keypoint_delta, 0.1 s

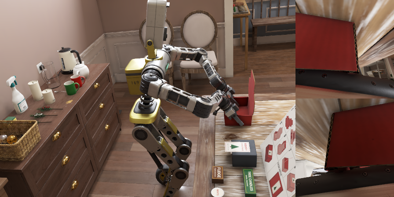R 401 972 1378, 57 80 -21, 19 12 97, 18. L 437 972 1597, 60 80 -5, 22 -11 97, 18. Base. Camera 996, -7 47 88, 99 15 0

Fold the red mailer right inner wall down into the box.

R499517501499494483506498506 L500518501504496516501500492 B500500500
